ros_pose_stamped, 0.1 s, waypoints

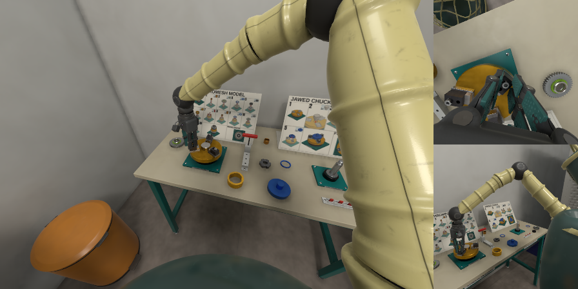R 686 150 115, 0 0 -100, 75 66 0, 21. Base. Camera 135 3 567, 77 3 -64, 3 -100 0
pose: {position: {x: 0.6864, y: 0.1500, z: 0.1146}, orientation: {x: 0.410, y: 0.912, z: -0.001, w: 0.002}}
gripper: {position: 0.0206}
base: {forward: 0.0000, left: 0.0000, turn_left: 0.000}

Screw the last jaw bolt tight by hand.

pose: {position: {x: 0.6864, y: 0.1500, z: 0.1137}, orientation: {x: 0.089, y: 0.996, z: 0.000, w: 0.002}}
base: {forward: 0.0002, left: 0.0001, turn_left: 0.000}
